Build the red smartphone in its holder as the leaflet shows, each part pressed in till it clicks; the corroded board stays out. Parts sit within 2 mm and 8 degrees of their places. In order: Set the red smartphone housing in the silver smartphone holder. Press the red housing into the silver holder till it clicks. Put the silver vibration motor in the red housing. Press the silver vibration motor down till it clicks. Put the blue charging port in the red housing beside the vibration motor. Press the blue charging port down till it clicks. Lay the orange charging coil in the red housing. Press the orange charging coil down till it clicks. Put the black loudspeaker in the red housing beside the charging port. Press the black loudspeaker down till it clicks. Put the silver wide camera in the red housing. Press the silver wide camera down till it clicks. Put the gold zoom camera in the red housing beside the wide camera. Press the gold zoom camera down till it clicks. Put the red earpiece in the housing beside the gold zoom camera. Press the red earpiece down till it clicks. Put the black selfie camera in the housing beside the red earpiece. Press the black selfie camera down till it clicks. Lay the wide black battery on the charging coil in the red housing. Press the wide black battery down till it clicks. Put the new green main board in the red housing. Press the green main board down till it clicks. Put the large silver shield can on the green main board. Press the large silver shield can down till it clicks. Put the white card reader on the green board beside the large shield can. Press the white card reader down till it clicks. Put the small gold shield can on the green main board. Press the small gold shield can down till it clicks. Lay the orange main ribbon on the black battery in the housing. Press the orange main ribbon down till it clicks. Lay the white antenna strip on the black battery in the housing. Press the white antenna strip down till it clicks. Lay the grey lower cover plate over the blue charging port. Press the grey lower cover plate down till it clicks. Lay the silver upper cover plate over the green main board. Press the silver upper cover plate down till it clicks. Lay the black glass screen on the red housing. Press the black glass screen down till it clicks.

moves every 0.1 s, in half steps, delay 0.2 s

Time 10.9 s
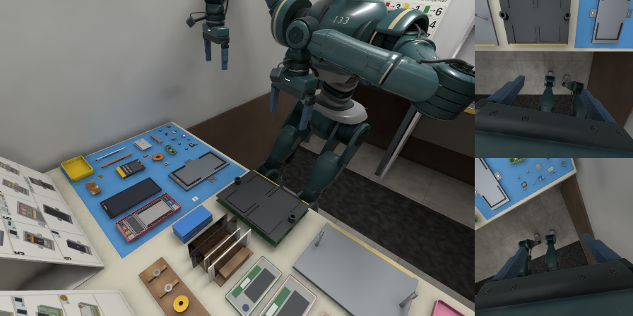C538 R480568477500600501445500584110e503480540 L535581396500600500445500584110e594540352

hold
R500494500 L500494500
R500480500e500482500 L500480500e500482500
R500464500e500464500 L500464500e500464500
R500456500e500456500 L500456500e500456500
R500456500e500458500 L500456500e500456500
R500462500e498458500 L500462500e500460500
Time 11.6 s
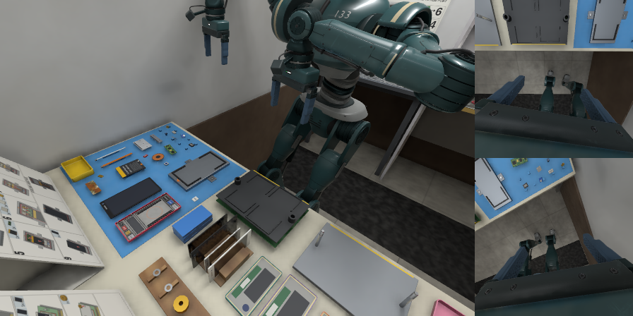C538 R480563477500600500445500584110e503476541 L535575396499600500445500584110e594535352

R500476500e498468498 L500476500e500472500
hold
hold
hold
hold
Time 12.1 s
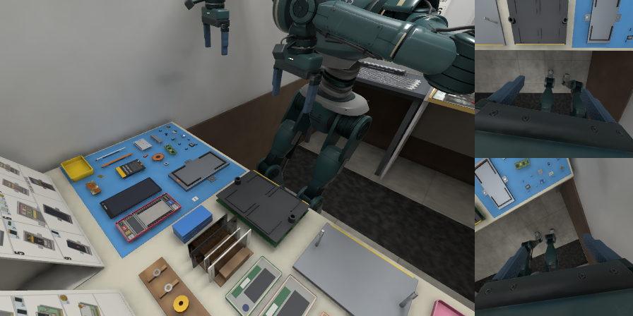C538 R480556477500600501445500584110e503467540 L535568396500600500445500584110e594527352

hold
B502501503
B508503511
B517507525
B527511539
B536515551
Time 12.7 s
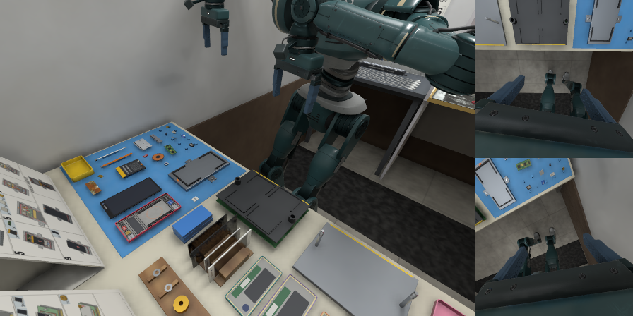C538 R480556475500600500444500583110e501467538 L535568394499600500444500583110e595527351

B543519560
B547521567
B549523571
B550524574
B549523572
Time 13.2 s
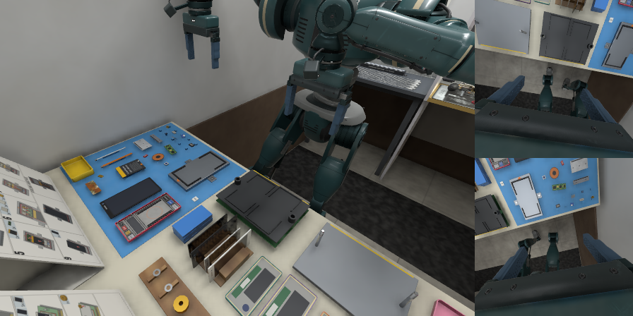C538 R472556433500600501429500570110e481467500 L542568365500600500429500570110e610527335

B547521569
B543519563
B536516553
B529513542
B520509530
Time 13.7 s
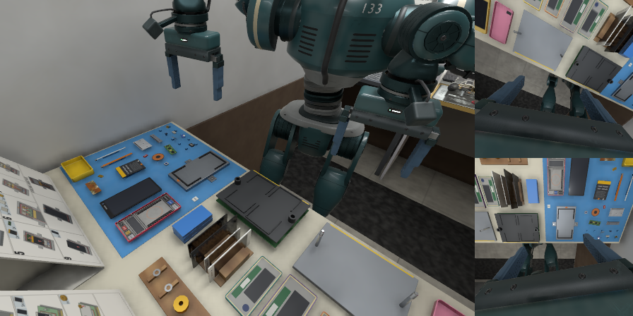C538 R475556377500600501413500549110e467467444 L561568330500600500413500549110e634527319

B510504516
hold
hold
hold
hold
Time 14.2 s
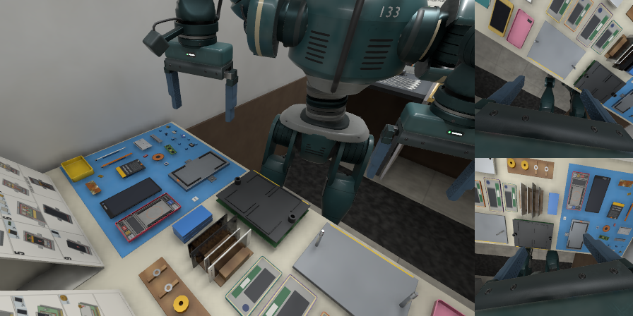C538 R481556357500600501408499540110e465467423 L571568319499600500408500540110e645527315

hold
hold
hold
hold
R498500500500504498500
R496500502498512496500
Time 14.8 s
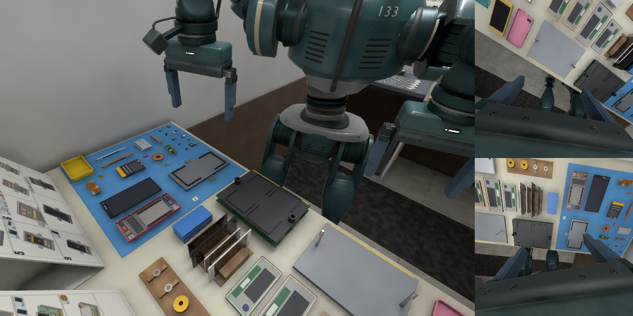C538 R480556358500600500409500540110e465467423 L570568319500600500408500540110e644527315

R494500504496520492500
R492498504495530488500e495502520
R488498503495538486500e495502524
R486498501493546482500e490504527
R484498501493554478500e488508533
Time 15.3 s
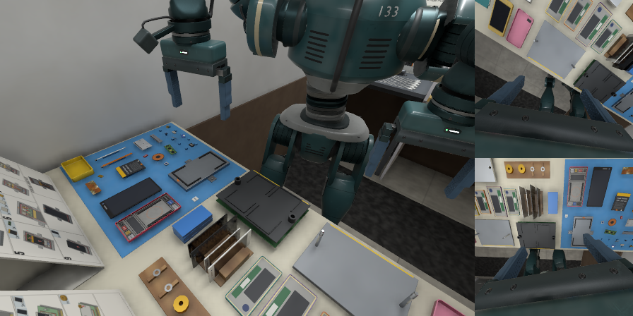C538 R479556358506600498416506553110e464468426 L570568319500600500408500540110e644527315

R480496501494562474500e486512539
R476496501494568468500e483516543
R472494496492576463500e483518549
R468494494495582458500e483522551
R462496494495588452500e481528553
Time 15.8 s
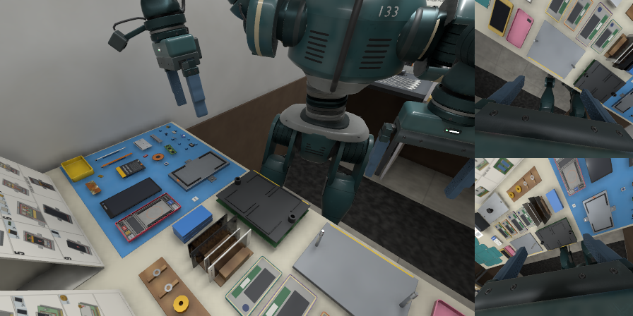C538 R474555359524596484459525588110e460471436 L570568319500600500408500540110e644527315

R456496493497592446500e481534555
R450498495500596438500e481538555
R444504495500598432500e481544553
R436510492503604424500e481552553
R428518492503604416500
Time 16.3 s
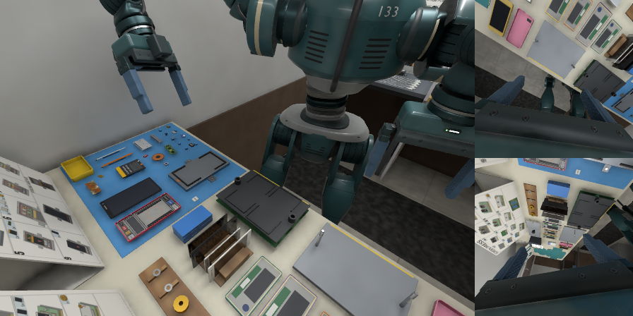C538 R464554357540579453550525583110e455479450 L570568319500600500408500540110e644527315

R419530489502610404500
R407546486499616392500
R403562482497612392500e474604534
R407582480498606396500e475616520
R421600481502598402500
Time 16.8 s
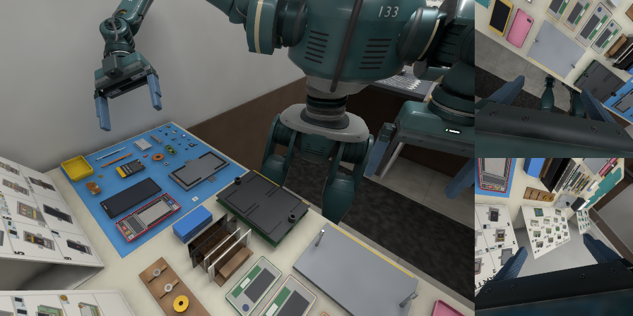C538 R443561354525549417588452498110e449497463 L570568319499600500408500540110e644527315

R439616484508592406500
R465634488514588407500
R496644492522584407500e494610466
R531644492528578404500e497598452
R549616489527568412500e499574450
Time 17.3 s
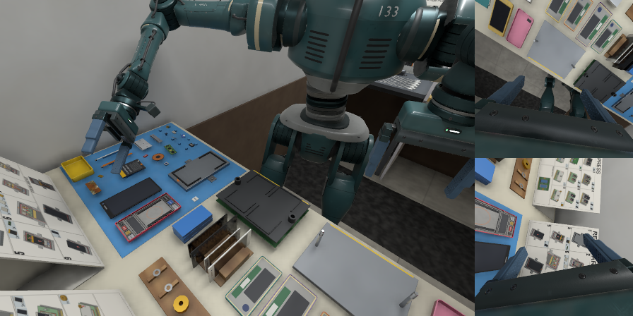C538 R425590350485550414487413452110e444528463 L570568319500600500408500540110e644527315

R551584489527558427500e497546448
R537548488521548445500e493516449
R523524489517542459500e493502455
R513512491516538465500e492496459
R511504491516536469500e492492459
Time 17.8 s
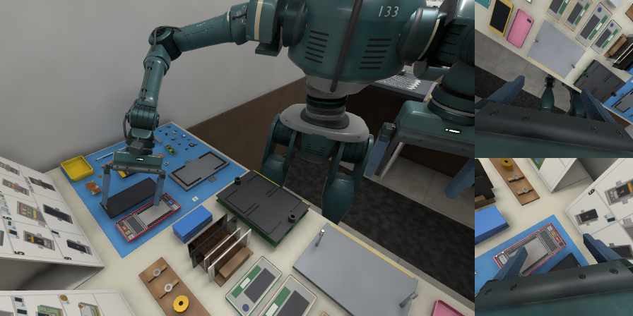C538 R435617347489579440412464470110e443545449 L570568319500600500408500540110e644527315

R506500492518536473500e492486461
R504496494517536477500e492480459
R502492496517536481500e494480464
R502490498515534483500e496480470
R502488500515534485500e496478470
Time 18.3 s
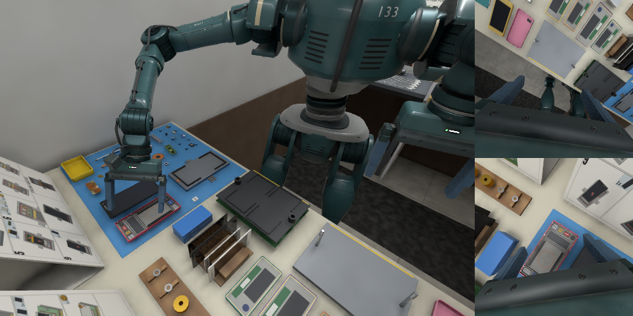C538 R438619344494590457400494501110e441542439 L570568319500600500408500540110e644527315

R502486500517534485500e496474466
R506486502519532487500e498476468
R510486505519532489500e498472468
R511486509517530489500e500476472
R511484509517530489500e502478474
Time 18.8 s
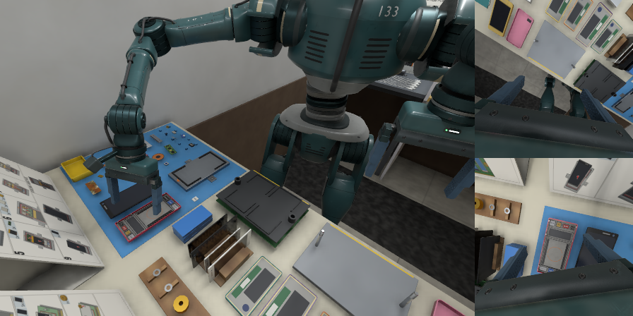C538 R438615344495596473406505533110e440536430 L570568319500600500408500540110e644527315

R511486509517528491500e502476472
R511488509516524493500e501478476
R509486509514520495500e501480478
R507486508512518497500e501478482
R508488506512516499500e503482484
